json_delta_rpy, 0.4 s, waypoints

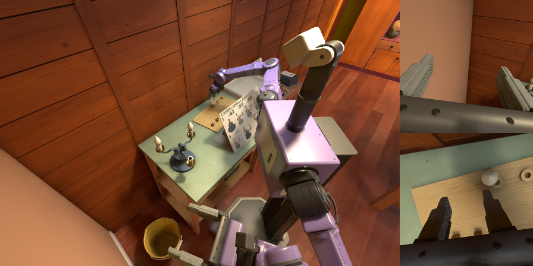R 331 -710 150, 35 -15 -93, -63 -76 -12, 48. L 432 363 546, 94 -34 -7, -35 -93 -13, 94. Base. Camera 380 496 1001, 3 -69 -72, -100 -1 -4

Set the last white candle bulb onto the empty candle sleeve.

{"right": {"position": {"x": 1.1, "y": -54.4, "z": -39.7}, "rotation": {"roll": -8.2, "pitch": 1.0, "yaw": 16.1}}, "left": {"position": {"x": 0.3, "y": 0.1, "z": -0.1}}}
